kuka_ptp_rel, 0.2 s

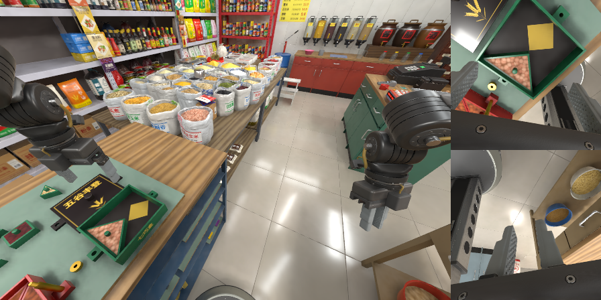R joints 133 51 -132 135 -80 35 151, 308 -378 169, -41 -8 -91, 18 -98 0, 24. L joints 145 52 -127 129 -78 29 159, 400 365 240, -1 0 -100, 0 -100 0, 110. Torso joints 748. Base. Camera 144 1 571, 75 0 -67, 0 -100 0

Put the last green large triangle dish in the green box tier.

R: PTP_REL {A1 -0.67, A2 -0.66, A3 -0.14, A4 -1.24, A5 0.02, A6 -0.02, A7 -0.75}
L: PTP_REL {A1 -0.81, A2 -0.43, A3 -0.32, A4 -1.25, A5 0.14, A6 -0.29, A7 -0.90}
SET_base({forward -42.4, left 0.0, turn_left 0.08})
